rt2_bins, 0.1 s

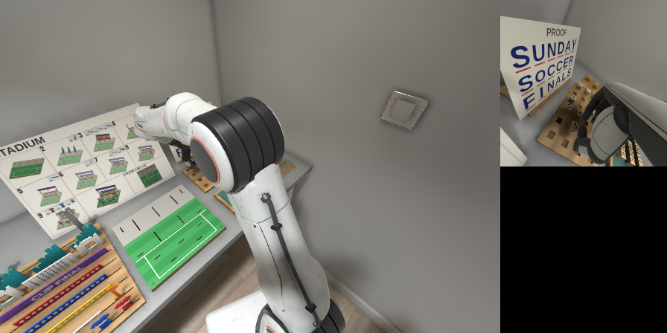R 661 64 50, 0 0 -100, 39 -92 0, 4, tips 25 48 155, 25 86 156, 9 61 105, -14 57 93, -30 56 84. Camera 17 126 636, 66 -28 -70, -38 -92 0

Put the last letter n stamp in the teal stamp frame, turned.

0 129 128 126 128 128 128 247 128 128 128 128 128 128 128 128 128 128 128 128 128 128 128
